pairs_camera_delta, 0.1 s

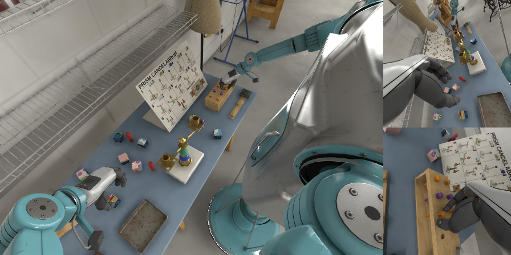R 193 -228 1099, -3 33 94, -98 19 -9, 10, tips 15 28 124, 15 64 126, 7 43 74. L -200 173 508, 3 56 83, -21 81 -54, 40, tips 15 -19 124, 24 -74 126, 6 -74 125. Base. Camera 875, -3 -56 -83

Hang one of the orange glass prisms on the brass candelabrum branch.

R: position x=+0 y=+0 z=+0 grip=-6 thumb thumb_x=+0 thumb_y=+4 thumb_z=+0 index index_x=+1 index_y=-6 index_z=+0 middle middle_x=+0 middle_y=+0 middle_z=+0 | L: position x=+0 y=+0 z=+0 grip=+1 thumb thumb_x=+0 thumb_y=+0 thumb_z=+0 index index_x=+0 index_y=+0 index_z=+0 middle middle_x=-1 middle_y=+1 middle_z=+0 | base forward=+0 left=+0 turn_left=+0.0
